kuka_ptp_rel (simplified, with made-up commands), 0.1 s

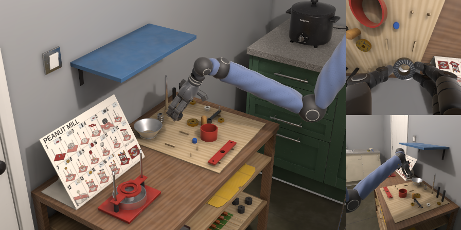R joints 14 11 27 101 -38 -94 -31, 759 -590 956, 33 -28 -90, 75 66 7, 49, tips 0 -36 176, 15 36 178, -15 35 178. Torso joints 919. Base. Camera 1410 1323 2129, -27 -82 -51, -95 32 -1

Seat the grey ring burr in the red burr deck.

PTP_REL {A1 1.77, A2 -1.53, A3 -0.37, A4 -0.26, A5 -0.80, A6 -1.25, A7 -1.74}
GRIP(34.5)
